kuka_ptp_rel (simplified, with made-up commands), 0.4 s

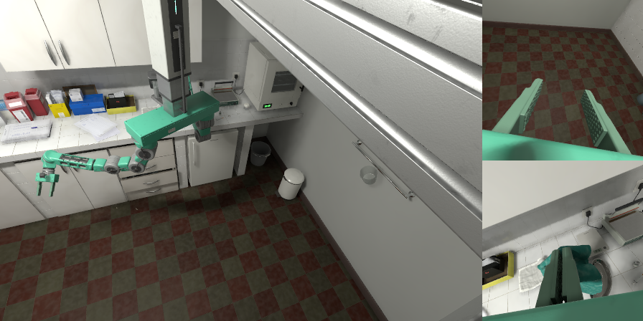R joints 14 9 96 47 23 -119 -130, 534 -446 515, 68 -49 -55, -58 -81 0, 3. L joints 46 29 37 36 89 117 40, 298 820 133, -54 58 -61, 73 68 0, 63. Torso joints 404. Base. Camera -1093 703 1512, 41 -56 -72, -72 -68 12

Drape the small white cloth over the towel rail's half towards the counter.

R: GRIP(0.0)
